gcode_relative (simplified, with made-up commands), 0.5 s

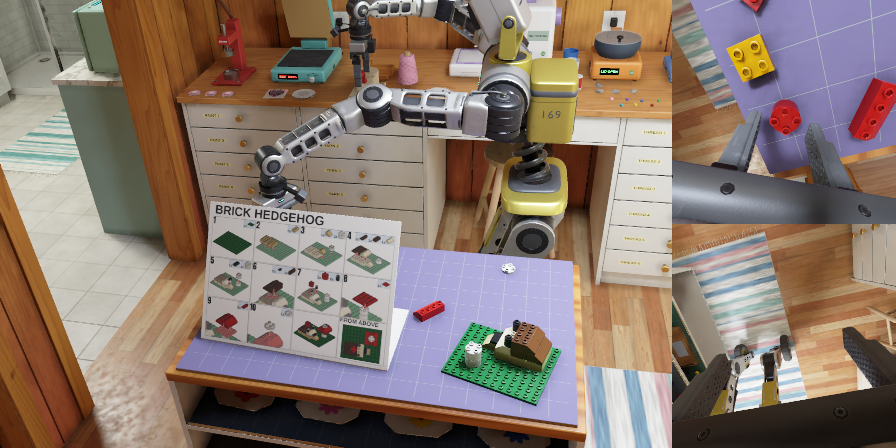R 488 -285 229, 0 0 -100, 0 -100 0, 110. L 579 347 53, 0 0 -100, 52 85 0, 44. Base. Camera 14 1709 1019, 24 -80 -55, -97 -24 -8

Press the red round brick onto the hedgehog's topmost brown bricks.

T2 G91 G1 X1.4 Y-0.4 Z-22.3
